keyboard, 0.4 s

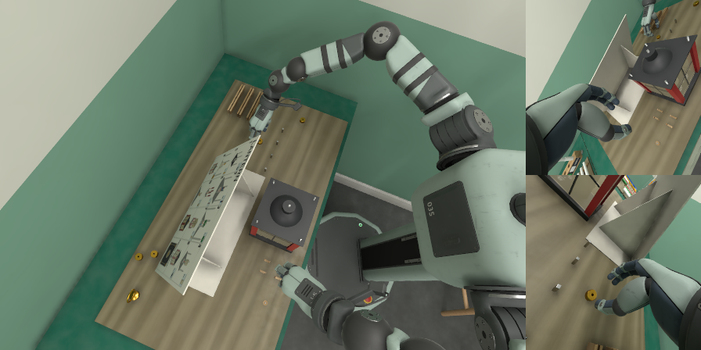R 59 812 494, 1 100 0, -59 0 -80, 40, tips 13 13 105, 20 66 105, 5 65 105, -8 34 55. L 117 590 2, -1 100 0, 74 0 -67, 39, tips 13 -14 104, 20 -66 105, 6 -66 105, -8 -34 55. Base. Camera 880, 8 92 38, 100 -8 0

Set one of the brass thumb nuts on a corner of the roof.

R> f12 w1 x1
